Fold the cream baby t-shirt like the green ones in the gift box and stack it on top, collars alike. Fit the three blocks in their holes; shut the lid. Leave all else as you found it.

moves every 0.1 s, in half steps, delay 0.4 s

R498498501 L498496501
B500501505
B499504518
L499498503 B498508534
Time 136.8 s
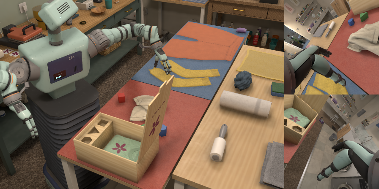C536 R385697471500600500565500424081t513490603i518589604m503590605e298647507 L519716608500600500435500576080t513510603i518411604m503411605e480694692

R500494506 B497511548
B497514559
B496515566
B496515567
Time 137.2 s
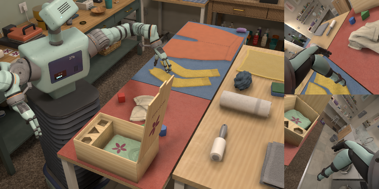C536 R393697472500600501569500428081t513490603i518589604m503590605e304647504 L520716616500600500431500572080t513510603i518411604m503411605e476694699

B496514563
B497513554
B498510541
B499506525
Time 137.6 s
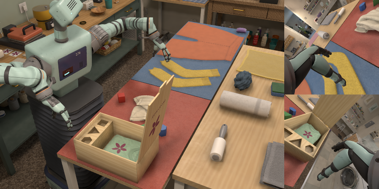C536 R422697484500600500582500442081t513490603i518589604m503590605e328647497 L519716649500600500418500558080t513510603i518411604m503411605e460694721

hold
hold
hold
hold
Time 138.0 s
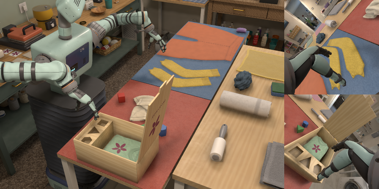C536 R439697494500600500588500453081t513490603i518589604m503590605e345647494 L514716671500600500412500547080t513510603i518411604m503411605e447694734

hold
hold
hold
hold
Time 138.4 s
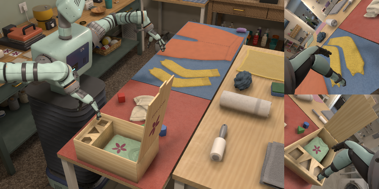C536 R439697493500600500589500453081t513490603i518589604m503590605e345647494 L514716670500600500412500547080t513510603i518411604m503411605e446694734

hold
E488500
E462501
E431501
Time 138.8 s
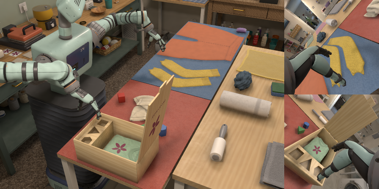C536 R439697494500600500589500453081t513490603i518589604m503590605e345647494 L514716670500600500411500547080t513510603i518411604m503411605e446694734

E409502
E406502
E424501
hold
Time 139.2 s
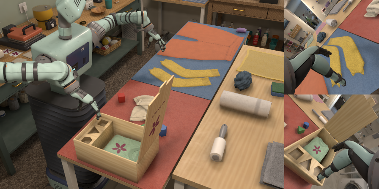C536 R439697493500600500589500453081t513490603i518589604m503590605e345647494 L514716670500600500412500547080t513510603i518411604m503411605e446694734

hold
hold
hold
hold
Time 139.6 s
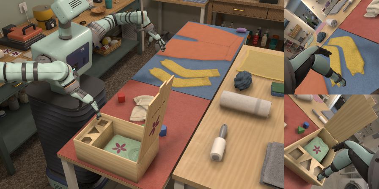C536 R439697493500600500589500453081t513490603i518589604m503590605e345647494 L514716670500600500412500547080t513510603i518411604m503411605e446694734

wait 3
L498502496498500501500
L496508488496498505500e509514495
L495518478495496507500e518526491
L495526464491496509500e526536484
L495532451488496511500e534546475
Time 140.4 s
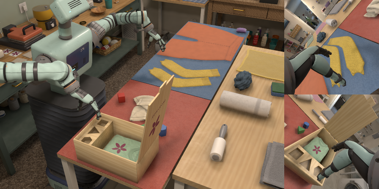C536 R439697493500600500589500453081t513490603i518589604m503590605e345647494 L514716670500600500412500547080t513510603i518411604m503411605e447694734

L493534434487496514500e543550471
L489534418486498516500e554552461
L483532403486500516500e563554449
L477526388490504515500e573552437
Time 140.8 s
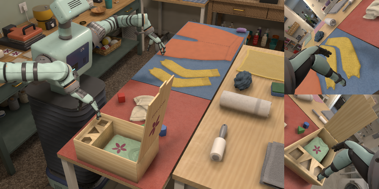C536 R439697493500600500589500453081t513490603i518589604m503590605e345647494 L513722664494600494410497544080t513510603i518411604m503411605e452702730

L470518378493508513500e580544424
L462510371496510509500e583532414
L453502371498512505500e586518405
L447494377500514500500e584504402
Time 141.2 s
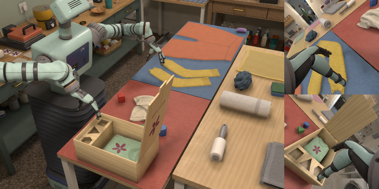C536 R439697494500600500589500453081t513490603i518589604m503590605e345647495 L510730644482597485411490544080t513510603i518411604m503411605e466713720

L445490386503516494500e580488397
L445486403506516490500e571474398
L446486418508514485500e560464403
L450486434507512483500e550458411
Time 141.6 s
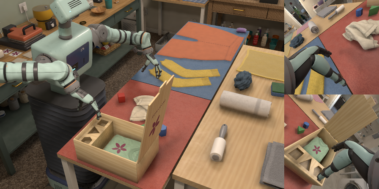C536 R439697493500600500588500453081t513490603i518589604m503590605e345647495 L501732616475596486415485551080t513510603i518411604m503411605e485716699

L457486448506510481500e540454421
L466488461506508481500e530456432
L474490473505506484500e521460446
L481492481502506487500e514468461
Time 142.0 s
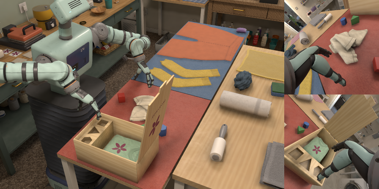C536 R439697493500600500588500453081t513490603i518589604m503590605e345646495 L490730596483598494420490559080t513510603i518411604m503411605e499708678

L488494490502504490500e508478476
L494496497
hold
hold
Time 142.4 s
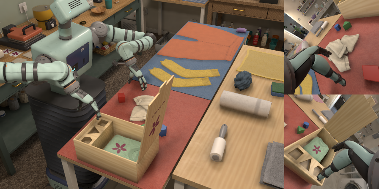C536 R439697493500600500589500453081t513490603i518589604m503590605e345646495 L484729588497600500422498563080t513510603i518411604m503411605e504699666

hold
hold
L497496504
L498494505
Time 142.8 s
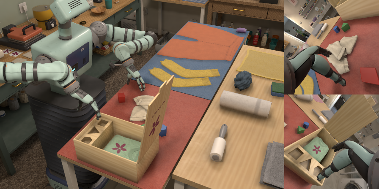C536 R439697493500600500589500453081t513490603i518589604m503590605e345646495 L483728586500600500423500564080t513510603i518411604m503411605e504698664

hold
hold
L496502502t500499501i500501501m500502500
L498506501t500493501i500507501m500507500
L499508503t500489501i500512501m500512500
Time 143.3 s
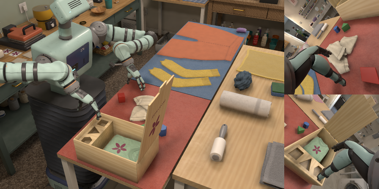C536 R439697493500600500589500453081t513490603i518589604m503590605e345646495 L483728587500600500423500564080t513510603i518411604m503411605e505697665

L499510503t500486501i500511500m500512500
L499512503t500487500m500512500
L498512501t500488500i500507499m500512500
L498514501t500488500i500511500m500512500
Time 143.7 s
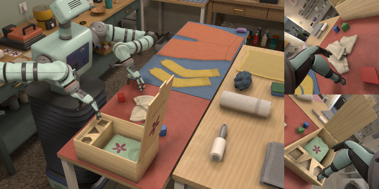C536 R439697493500600500589500453081t513490603i518589604m503590605e345646495 L483729587500600500423500564074t513504604i518418606m503417605e504699665

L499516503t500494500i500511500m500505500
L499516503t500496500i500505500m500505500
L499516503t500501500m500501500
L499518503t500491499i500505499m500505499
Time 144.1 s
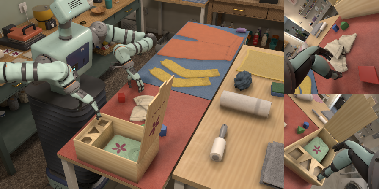C536 R439697493500600500589500453081t513490603i518589604m503590605e345646495 L483733587500600500423500564047t513490605i518429605m504431605e503702665

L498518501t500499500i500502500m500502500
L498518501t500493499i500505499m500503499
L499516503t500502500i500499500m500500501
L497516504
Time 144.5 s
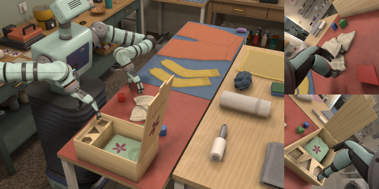C536 R439697493500600500589500453081t513490603i518589604m503590605e345646495 L483737587499600500423500564038t513486605i518435605m504435605e502705666

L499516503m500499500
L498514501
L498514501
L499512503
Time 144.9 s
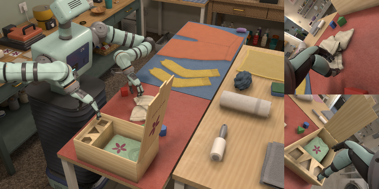C536 R439697493500600500589500453081t513490603i518589604m503590605e345646495 L483742587499600500423500564033t513483604i518438605m504437605e501709667

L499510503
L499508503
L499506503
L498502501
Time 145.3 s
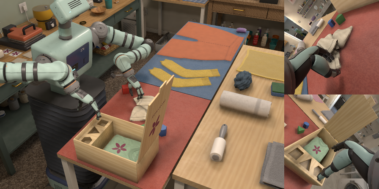C536 R439697493500600500589500453081t513490603i518589604m503590605e345646495 L483745587499600500423500564035t513484604i518437605m504437605e500712668

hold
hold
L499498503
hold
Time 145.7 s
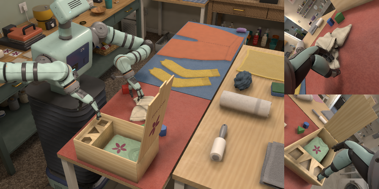C536 R439697493500600500589500453081t513490603i518589604m503590605e345646495 L483747587500600500423500564035t513484604i518437605m504437605e499713668

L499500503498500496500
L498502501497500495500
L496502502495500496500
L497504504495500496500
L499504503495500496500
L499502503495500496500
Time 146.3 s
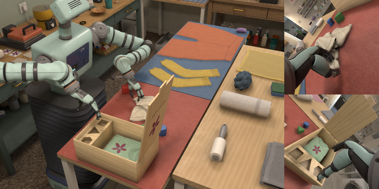C536 R439697493500600500589500453081t513490603i518589604m503590605e345646495 L483748587501600499423501564035t513484604i518437605m504437605e499714668

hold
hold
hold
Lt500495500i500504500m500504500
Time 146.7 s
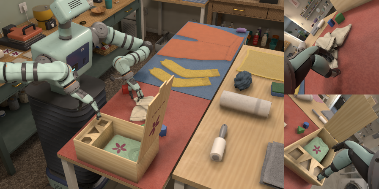C536 R439697493500600500589500453081t513490603i518589604m503590605e345646495 L483749587504600496423506564035t513484604i518437605m504437605e498716670

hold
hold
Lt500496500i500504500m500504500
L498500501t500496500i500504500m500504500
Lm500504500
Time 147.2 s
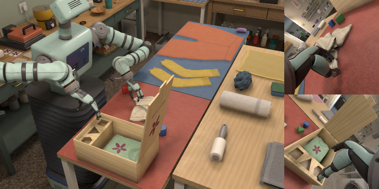C536 R439697493500600500589500453081t513490603i518589604m503590605e345647495 L483749587505600495423507564030t513482604i518439605m504439605e498716670

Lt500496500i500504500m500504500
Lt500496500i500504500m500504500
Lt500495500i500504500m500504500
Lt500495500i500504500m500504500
